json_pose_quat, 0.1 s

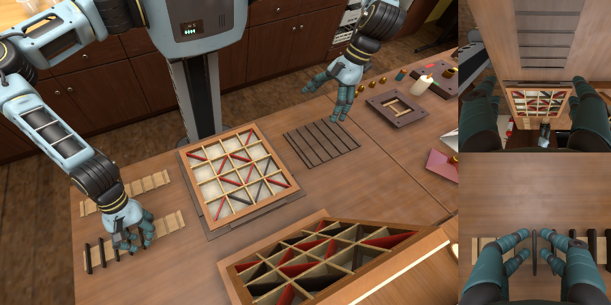R 551 -379 32, 39 0 -92, 0 -100 0, 15, tips 19 -16 131, 19 16 131, -19 16 131, -19 -16 131. L 448 231 172, 0 -30 -95, 100 0 0, 112, tips 19 66 131, 19 -66 131, -19 -66 131, -19 66 131. Base. Camera 767 -214 622, -51 22 -83, 42 91 -1
{"right": {"position": [0.551, -0.379, 0.032], "rotation": [0.001, 0.980, -0.001, 0.198], "gripper": 0.015, "thumb": [0.019, -0.016, 0.131], "index": [0.019, 0.016, 0.131], "middle": [-0.019, 0.016, 0.131], "ring": [-0.019, -0.016, 0.131]}, "left": {"position": [0.448, 0.231, 0.172], "rotation": [0.107, 0.700, 0.698, -0.107], "gripper": 0.112, "thumb": [0.019, 0.066, 0.131], "index": [0.019, -0.066, 0.131], "middle": [-0.019, -0.066, 0.131], "ring": [-0.019, 0.066, 0.131]}, "base": [0.000, 0.000, 0.000]}

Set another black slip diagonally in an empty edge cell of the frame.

{"right": {"gripper": 0.006, "thumb": [0.019, -0.011, 0.131], "index": [0.019, 0.011, 0.131], "middle": [-0.019, 0.011, 0.131], "ring": [-0.019, -0.012, 0.131]}}
